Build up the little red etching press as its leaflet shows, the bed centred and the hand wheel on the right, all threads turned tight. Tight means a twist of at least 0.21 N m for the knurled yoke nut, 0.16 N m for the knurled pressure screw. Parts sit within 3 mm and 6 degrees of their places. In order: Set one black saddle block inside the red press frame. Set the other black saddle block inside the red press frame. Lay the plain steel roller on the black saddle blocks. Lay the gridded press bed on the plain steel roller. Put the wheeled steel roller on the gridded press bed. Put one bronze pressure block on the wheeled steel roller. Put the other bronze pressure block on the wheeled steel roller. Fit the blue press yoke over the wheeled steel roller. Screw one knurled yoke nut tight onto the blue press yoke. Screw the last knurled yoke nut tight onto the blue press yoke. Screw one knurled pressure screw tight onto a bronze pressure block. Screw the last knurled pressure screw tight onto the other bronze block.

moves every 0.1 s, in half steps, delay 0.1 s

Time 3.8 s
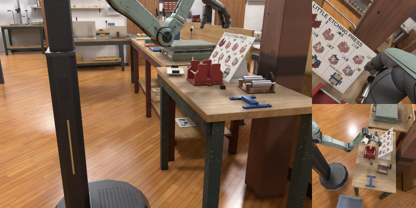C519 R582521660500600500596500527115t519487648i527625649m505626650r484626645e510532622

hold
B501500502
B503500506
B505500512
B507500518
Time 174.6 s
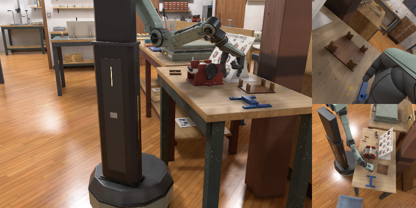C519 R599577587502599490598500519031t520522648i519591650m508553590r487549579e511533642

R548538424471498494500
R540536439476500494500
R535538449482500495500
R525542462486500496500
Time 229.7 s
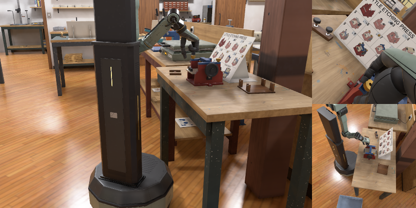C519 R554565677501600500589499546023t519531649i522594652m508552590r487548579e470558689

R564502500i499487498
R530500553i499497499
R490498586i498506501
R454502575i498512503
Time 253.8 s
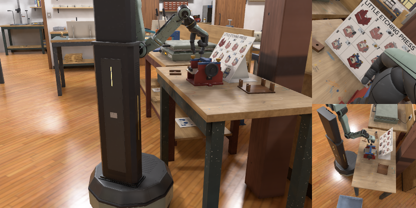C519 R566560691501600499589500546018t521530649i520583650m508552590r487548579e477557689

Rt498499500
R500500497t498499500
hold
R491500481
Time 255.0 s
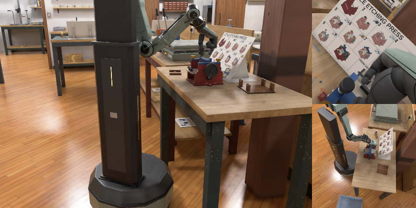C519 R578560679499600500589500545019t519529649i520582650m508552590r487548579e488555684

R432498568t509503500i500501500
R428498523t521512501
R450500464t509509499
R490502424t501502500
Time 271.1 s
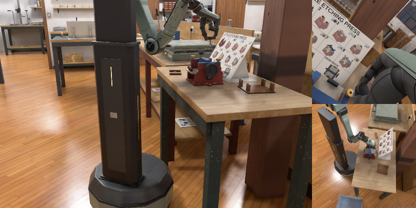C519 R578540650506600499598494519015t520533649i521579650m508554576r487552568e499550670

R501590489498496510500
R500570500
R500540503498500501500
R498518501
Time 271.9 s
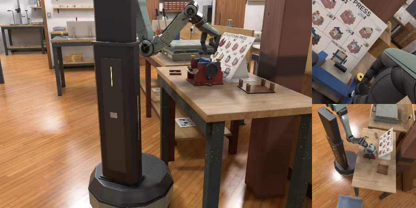C519 R578556649501600498598499520015t520533649i521578650m508554576r487552568e492553674

hold
R500500503503500503500
R501502504504500505500
R503504503503500503500
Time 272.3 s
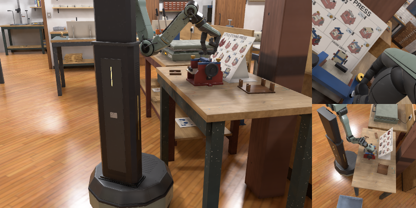C519 R578556649500600500598500520015t520533649i521578650m508554576r487552568e493553674

R501506502
R500508500
R497508500
R497508500
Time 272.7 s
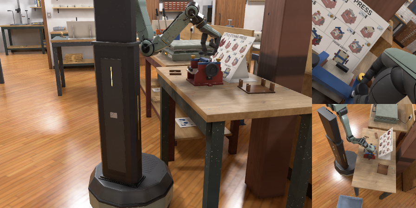C519 R578558649499600500598501520015t520533649i521578650m508554576r487552568e492553674

R500508500
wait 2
Rt501508498i501493499
Rt500503500i500498500
R500498500t500499500i500500499
Ri500500499
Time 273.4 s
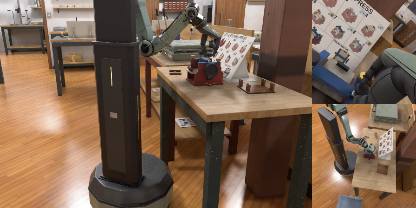C519 R578559649499600500598501520016t520532649i521579650m508554576r487552568e492553674

Rt500499500i500501500
R500500506499500498500t500499500
R492500531i500501500
R485500550t500499500
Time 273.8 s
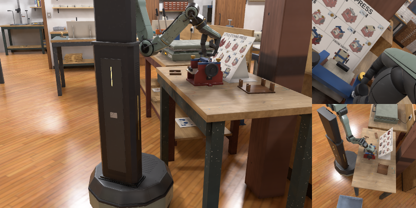C519 R578559650500600500598500520018t520530649i520581650m508554576r487552568e491554676

R469500516m500499503r500499503
R460500466i500501501m500498508r500499506
R488500425i499502501m500498509r500499506
R527502410m500500507r500499506
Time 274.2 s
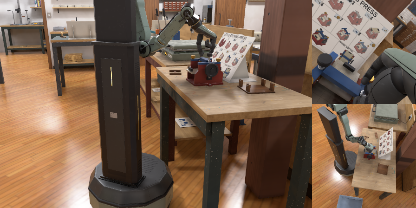C519 R572558652500600500598500522021t520529649i523586651m508552582r487551572e488554676

R559504428i496491499r500498504
R566502482i499488498
R545498548t499500500i500497499m500500502r500499502
R512498596i500501500r500500502
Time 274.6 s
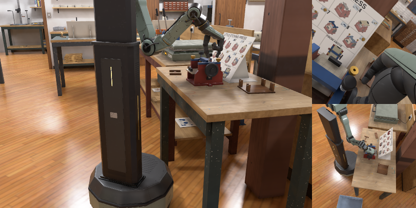C519 R583559642499600501598501521019t520529649i520581650m508553587r487549577e496551671

R469498593i500502500m499500502r500500502
R440500565
R438500509t517515500
R452502451t504504499m500500501
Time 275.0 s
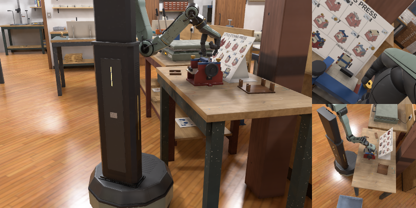C519 R575559657500600499598500521021t518528649i520583650m508552589r487548579e487555679

R492502414t500501499
R531500407t498499500
R559502428i497492499
R565502483i499489499
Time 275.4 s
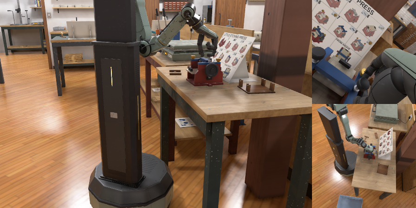C519 R576559643500600500598500521021t520530648i520587650m508552590r487548579e493552671

R545500548i499498500
R512498596
R469498593i500501500
R440500565t514507501
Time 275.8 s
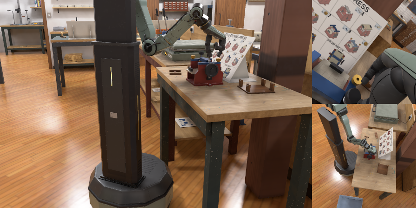C519 R583559652499600499598501520030t502518647i520583650m508552590r487548579e493553676

R440498510t517515500
R452500451t504504500
R490502413t500501500
R531502407t498499500
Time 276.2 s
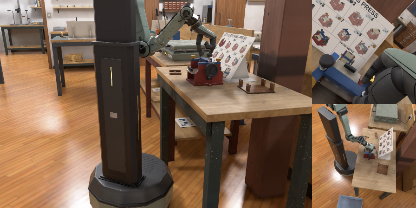C519 R571559652501600500598499522020t522530649i522586650m508552590r487548579e488554676

R559504428t498499500
R565502483i499489499
R545498548i499497500
R512498596i500499500
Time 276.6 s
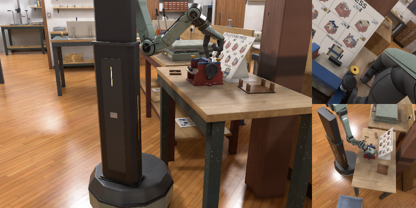C519 R583559642499600501598501521019t519529649i520582650m508552589r487548579e496551672

R469498593i500501500
R440500565t514507501
R440500510t516515500
R454502453t504504500
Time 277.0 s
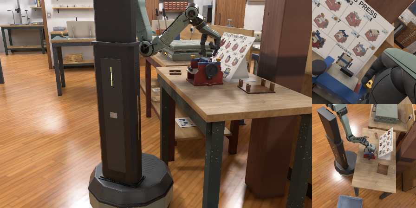C519 R575559657500600499598500521021t518528649i520583650m508552590r487548579e487555679

R490502413t500500499
R531500407t498498500
R559502428t498499500i497492499
R565502483i499489498
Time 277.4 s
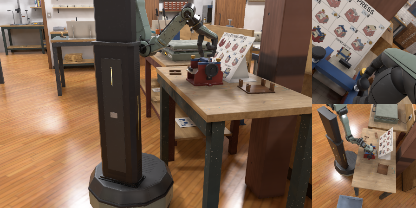C519 R576559643500600500598500521021t520529649i520587651m508552590r487548579e493552671

R545500548i499497499
R512498596i499500500
R469498593
R440498565
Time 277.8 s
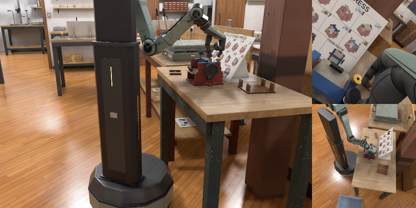C519 R583560651499600499598501520030t502518647i520583650m508552590r487548579e492553676

R440498510t516515500
R454502453t504504500
R492502414t500501500
R531502407t498499500i500499500
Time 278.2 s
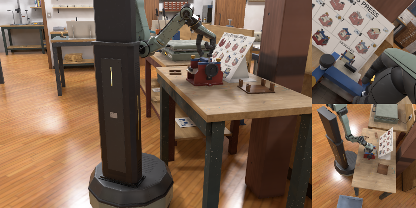C519 R571559652501600500598499522020t521530649i522586651m508552590r487548579e487555676

R559502428i497491499
R565502483t499499500i499490499
R543498550i500498500
R513498597
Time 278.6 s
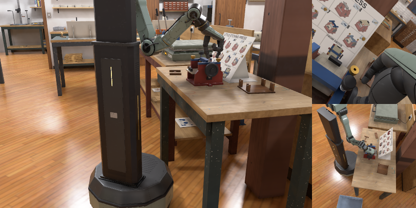C519 R583560642499600501598501521019t520530649i520583650m508552589r487548579e496551672

R471498592
R439500567t515507501
R438500511t518515500
R452502454t505504500
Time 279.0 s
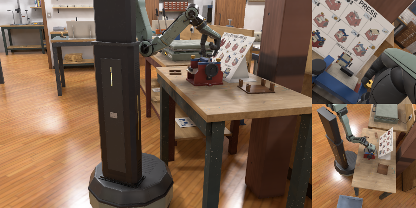C519 R575560657500600499598500521021t518528649i520583650m508552590r487548579e487555679

R492502414t501500500
R532500409t498499500
R560502426t498499500i495493498
R565502480i499488498
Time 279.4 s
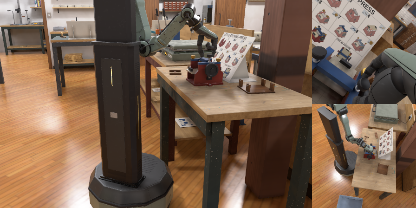C519 R576560643500600500598500522021t520530649i520587651m508552590r487548579e493552671

R545498548i500498499
R513498597
R471500594i500501500
R444500573t515507501
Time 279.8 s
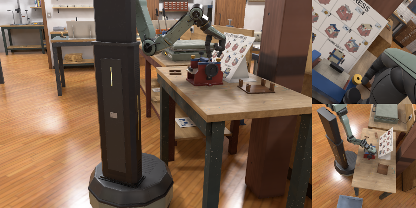C519 R583560651499600499598501520029t501519647i520582650m508552590r487548579e492553676

R460498543t518515500
R486500515t505504499
Rt501500500
R502502496t498498500
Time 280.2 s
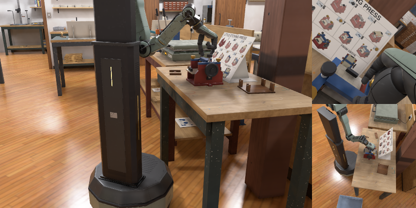C519 R576560660500600499598500521018t522531648i520583650m508552590r487548579e487555680

hold
hold
Rt499500500
R498500501
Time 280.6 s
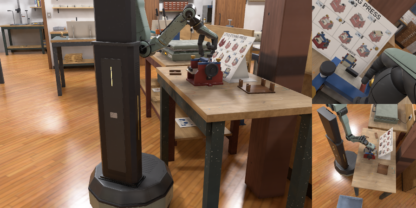C519 R576560659500600500598500520020t520529648i520583650m508552590r487548579e487555680

hold
hold
hold
R478500469
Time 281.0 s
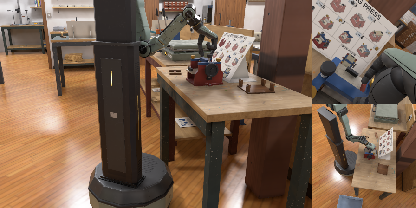C519 R576560659500600500598500520019t520529648i520583650m508552590r487548579e487555680

R463500434
R489500411
R530500410i499499500
R559502428
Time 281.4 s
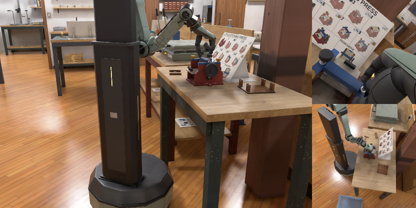C519 R573560649501600500597499523026t519529648i523596651m508552590r487548579e490553673

R567502479i499487498
R546500547i500497500
R513498597
R469498596i500501500
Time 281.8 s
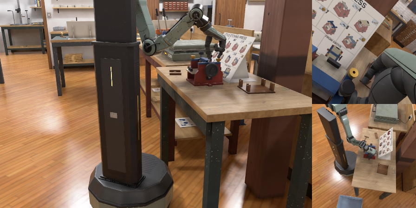C519 R584560647499600500598501520021t513527648i520582650m508552589r487548579e495552674

R440498568t514507501
R438498509t514514500
R454502450t503504500
R490502413t500501500
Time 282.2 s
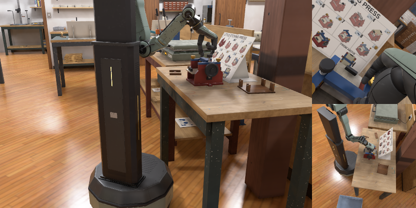C519 R572560655500600499598500520019t521530649i520583650m508552590r487548579e485555678

R529500408t498499500
R560502426i495494499
R567502479i498487499
R545500546i500497500
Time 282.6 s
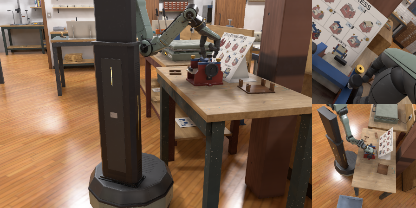C519 R580561641500600501598500521020t520530649i520584650m508552590r487548579e495551671

R512498596
R469498596i500501500
R440500568t514506501
R438498509t514513500
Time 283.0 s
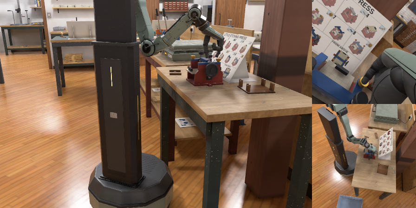C519 R579560656500600500598500521025t515524649i520583650m508552589r487548579e488555679

R454500450t503503500
R492502414
R532502409t498499500
R560502426i495493499
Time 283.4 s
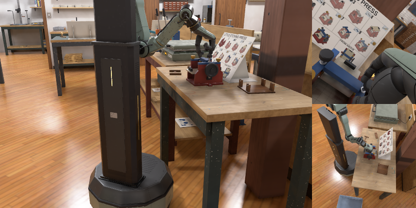C519 R573560649501600500597499523025t521530649i523596651m508552590r487548579e490554674

R567502479i499487499
R544500547i500497500
R512498596
R469498593i500501500
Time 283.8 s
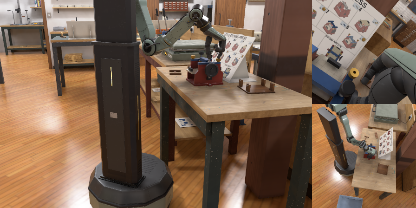C519 R584561647499600500598501520021t513527649i520582650m508552589r487548579e494552674

R440498568t515507501
R440498510t515514500
R452502451t503504500
R490502413t499500500
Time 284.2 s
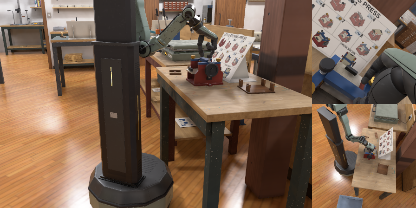C519 R572560655500600499598500521019t521530649i520583650m508552590r487548579e485555679

R531502407
R562502425i494498499
R572504464i494487498
R548500537i499496500
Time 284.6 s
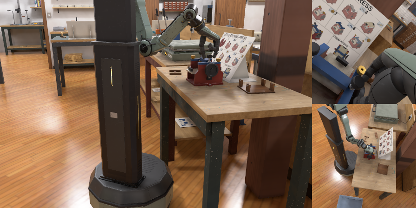C519 R580561642500600500598500522020t519529649i520585650m508552590r487548579e495552671

R512496593i500499500
R468496600
R441498572
R464500510t523511502
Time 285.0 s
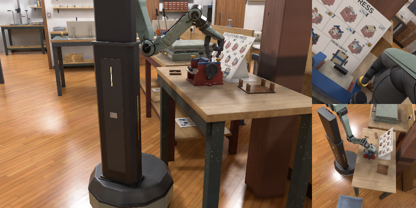C519 R579561655500600500598500521027t509522649i520583650m508552589r487548579e488555679

R502502448t506505500
R514502446t501501500
R507500475t499499500
hold
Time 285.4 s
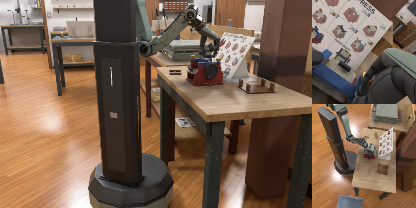C519 R578561649500600500598500521019t521530649i520583650m508552589r487548579e490554675

hold
hold
hold
R505502496
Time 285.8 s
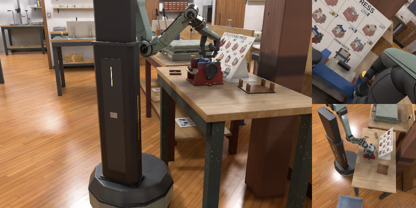C519 R577561650500600500598500520020t520529649i520583650m508552589r487548579e490554675

R505502496
hold
hold
hold
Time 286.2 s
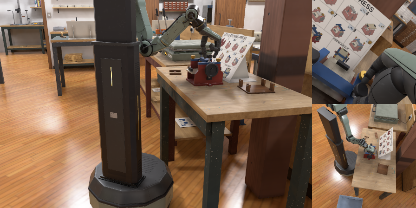C519 R578561649500600500598500520020t520529649i520583650m508552589r487548579e491554675

hold
Rt499504500i500497500
Rt499506500i500495500
Rt500502500i501495500
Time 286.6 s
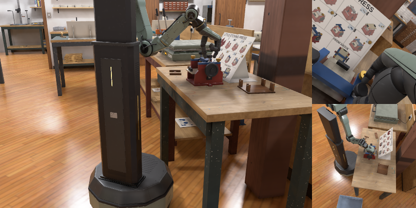C519 R578561649500600500598500520018t520530649i520582650m508552589r487548579e491554675

Ri501494500
Rt500505499i500497499
Rt501517496i502487496m500500498r500500498
Rt502527492i503478492m500500496r500500496
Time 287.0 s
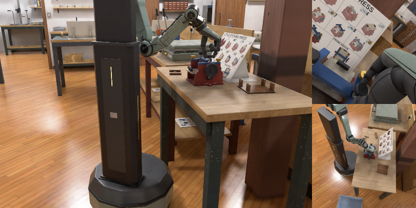C519 R578561649500600500598500520015t519531649i521578650m508552589r487548579e491554675

Rt503531490i504474491
Rm500500496r500500496
Rm500500496r500500497
Rm500500496r500500497
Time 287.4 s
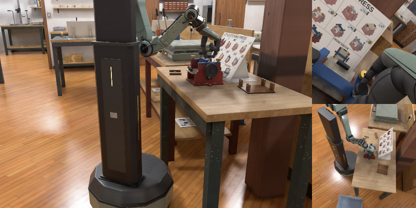C519 R578561649500600500598500520013t519533649i521577650m508553584r487549574e491554675

Rm500500496r500501497
hold
R501500502500504500500m500500496r500501497
R501498502500518500500
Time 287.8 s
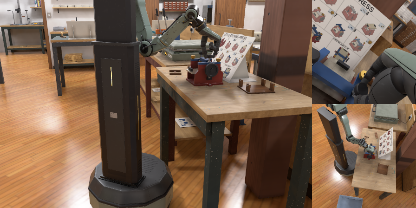C519 R578561649500600500598500520013t519533649i521577650m508553580r487550571e490554675

R500498500500532500500m500501497r500501498
R500498500500536500500
R500498500500538500500t507529491r500502498
R502498499500538500500
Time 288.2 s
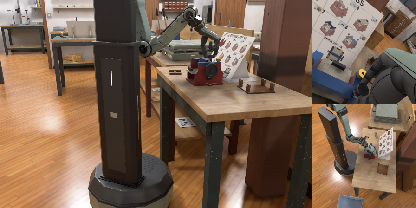C519 R578561649500600500600500498013t514533648i521577650m508554576r487551568e487555679

R500498497499538498500t512529491m500500499
R500498497499538498500
R500498497498532501500
R499498498498518501500t514530490i504476491
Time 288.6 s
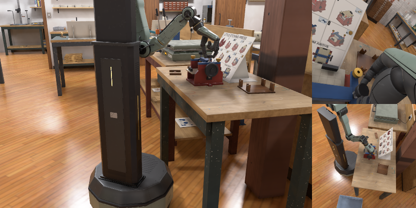C519 R578561649500600500596500471013t513533648i521576650m508554576r487552567e486556682

hold
R501498502500502500500
hold
hold
